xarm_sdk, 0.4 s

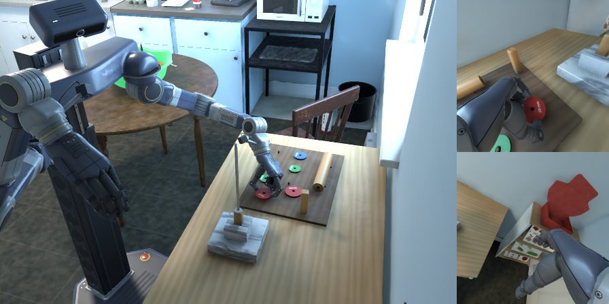R 486 -339 428, 0 0 -100, 100 0 0, 96, tips 15 -12 123, 21 106 124, 4 106 125, -13 107 122, -28 104 102. L 520 251 21, -5 -47 -88, -100 10 0, 32, tips 16 -14 111, 16 -78 110, 6 -45 64, -10 -43 57, -22 -42 51. Base. Camera 1034 -708 933, -46 69 -56, 84 54 -4
right.set_servo_cartesian([485.8, -339.3, 427.9, -179.9, -0.1, 90.0])
right.set_gripper_position(850)
right.move_thumb(14.9, -12.0, 123.1)
right.move_index(21.1, 105.6, 124.2)
right.move_middle(3.9, 106.3, 125.3)
right.move_ring(-12.5, 106.7, 121.6)
right.move_little(-28.2, 104.3, 102.2)
left.set_servo_cartesian([520.3, 250.6, 21.4, 179.9, -27.9, -95.5])
left.set_gripper_position(285)
left.move_thumb(15.5, -14.5, 110.5)
left.move_index(15.8, -78.5, 110.3)
left.move_middle(6.2, -44.9, 63.7)
left.move_ring(-9.8, -43.1, 56.7)
left.move_little(-22.0, -42.0, 51.3)
base.move(0.0, 0.0, 0.0)

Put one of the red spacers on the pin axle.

right.set_servo_cartesian([485.9, -339.2, 427.9, -179.8, -0.1, 90.0])
left.set_servo_cartesian([520.0, 250.1, 27.9, 179.9, -27.8, -95.5])
left.set_gripper_position(149)
left.move_thumb(15.6, -22.0, 109.3)
left.move_index(16.8, -71.0, 108.6)
left.move_middle(6.2, -44.9, 64.0)
left.move_ring(-10.7, -42.9, 57.4)
left.move_little(-21.5, -41.6, 51.8)
base.move(-0.1, -0.1, 0.0)
